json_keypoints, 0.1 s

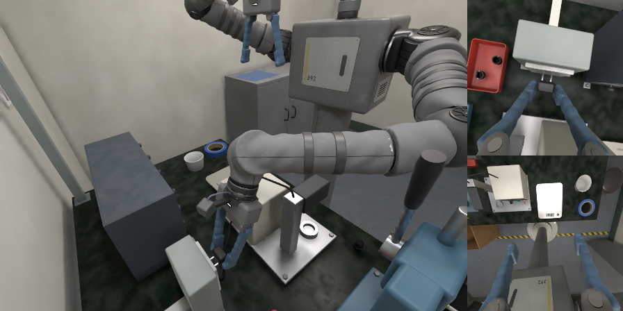R 327 -94 439, 0 0 -100, 3 -100 0, 124. L 697 128 100, 38 -3 -93, -9 -100 0, 34. Camera 842 383 553, -52 -66 -54, -75 65 -7
{"right": {"points": [326.9, -94.2, 559.0, 324.8, -22.1, 439.2, 329.0, -166.0, 438.9]}, "left": {"points": [651.6, 131.6, 211.4, 694.4, 101.0, 100.2, 699.1, 155.3, 100.4]}}

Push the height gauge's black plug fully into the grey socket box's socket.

{"right": {"points": [327.0, -94.2, 559.0, 324.9, -22.0, 439.1, 329.1, -165.9, 438.9]}, "left": {"points": [665.2, 130.5, 211.6, 708.4, 104.7, 100.4, 712.2, 149.7, 100.6]}}
